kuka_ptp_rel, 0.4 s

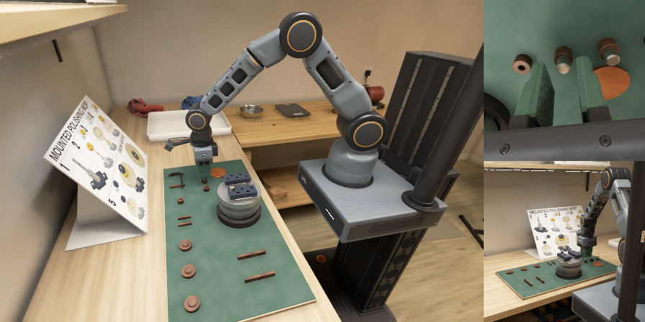R joints 15 36 101 0 44 -17, 509 -123 60, -1 0 -100, 2 -100 0, 25. Torso joints 532. Base. Camera 552 580 526, -20 -83 -52, -97 22 2

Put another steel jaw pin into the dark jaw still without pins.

PTP_REL {A1 -0.07, A2 2.44, A3 -0.05, A4 0.01, A5 -2.40, A6 0.06}
